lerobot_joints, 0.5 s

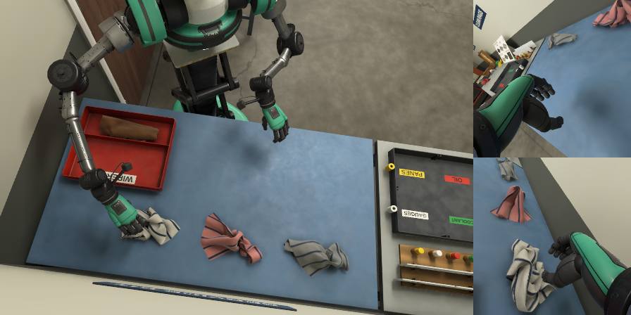R joints 55 75 -65 73 112 -33 -37, 556 -489 946, 17 6 -98, 94 28 18, 40, tips 15 20 124, 21 75 125, 4 75 125, -12 75 122, -28 77 109. L joints 26 28 -45 122 0 -93 58, 454 96 943, 11 2 -99, -98 -17 -11, 51, tips 15 -13 124, 21 -80 125, 4 -80 125, -12 -80 121, -28 -83 109. Torso joints 330. Base. Camera 848 -331 2083, -29 21 -93, 43 90 7
{"right_j1.pos": 55.3, "right_j2.pos": 74.8, "right_j3.pos": -65.4, "right_j4.pos": 72.9, "right_j5.pos": 111.8, "right_j6.pos": -33.4, "right_j7.pos": -36.9, "right_grip.pos": 42, "right_thumb_x.pos": 14.9, "right_thumb_y.pos": 19.5, "right_thumb_z.pos": 124.5, "right_index_x.pos": 21.1, "right_index_y.pos": 74.6, "right_index_z.pos": 125.3, "right_middle_x.pos": 4.0, "right_middle_y.pos": 74.5, "right_middle_z.pos": 125.1, "right_ring_x.pos": -12.4, "right_ring_y.pos": 75.0, "right_ring_z.pos": 121.9, "right_little_x.pos": -27.9, "right_little_y.pos": 76.9, "right_little_z.pos": 108.9, "left_j1.pos": 25.6, "left_j2.pos": 28.0, "left_j3.pos": -44.7, "left_j4.pos": 121.6, "left_j5.pos": -0.3, "left_j6.pos": -93.3, "left_j7.pos": 58.0, "left_grip.pos": 54, "left_thumb_x.pos": 14.5, "left_thumb_y.pos": -13.4, "left_thumb_z.pos": 124.4, "left_index_x.pos": 20.8, "left_index_y.pos": -79.7, "left_index_z.pos": 125.1, "left_middle_x.pos": 3.9, "left_middle_y.pos": -79.9, "left_middle_z.pos": 125.1, "left_ring_x.pos": -12.5, "left_ring_y.pos": -80.2, "left_ring_z.pos": 121.2, "left_little_x.pos": -27.7, "left_little_y.pos": -82.5, "left_little_z.pos": 109.1, "t1.pos": 330.1, "forward.pos": 0.0, "left.pos": 0.0, "turn_left.pos": 0.0}

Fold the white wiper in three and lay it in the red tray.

{"right_j1.pos": 50.6, "right_j2.pos": 70.9, "right_j3.pos": -61.8, "right_j4.pos": 58.9, "right_j5.pos": 118.3, "right_j6.pos": -32.8, "right_j7.pos": -45.4, "right_grip.pos": 41, "right_thumb_x.pos": 15.1, "right_thumb_y.pos": 19.1, "right_thumb_z.pos": 124.4, "right_index_x.pos": 21.0, "right_index_y.pos": 74.7, "right_index_z.pos": 125.3, "right_middle_x.pos": 4.0, "right_middle_y.pos": 74.5, "right_middle_z.pos": 125.2, "right_ring_x.pos": -12.5, "right_ring_y.pos": 75.2, "right_ring_z.pos": 121.9, "right_little_x.pos": -27.8, "right_little_y.pos": 77.1, "right_little_z.pos": 108.9, "left_j1.pos": 25.5, "left_j2.pos": 28.1, "left_j3.pos": -44.7, "left_j4.pos": 121.5, "left_j5.pos": -0.4, "left_j6.pos": -93.2, "left_j7.pos": 58.0, "left_grip.pos": 53, "left_thumb_x.pos": 14.7, "left_thumb_y.pos": -13.8, "left_thumb_z.pos": 124.4, "left_index_x.pos": 20.8, "left_index_y.pos": -79.9, "left_index_z.pos": 125.1, "left_middle_x.pos": 3.9, "left_middle_y.pos": -80.0, "left_middle_z.pos": 125.0, "left_ring_x.pos": -12.4, "left_ring_y.pos": -80.4, "left_ring_z.pos": 121.2, "left_little_x.pos": -27.6, "left_little_y.pos": -82.5, "left_little_z.pos": 109.1, "t1.pos": 330.7, "forward.pos": -0.1, "left.pos": 0.0, "turn_left.pos": 0.0}
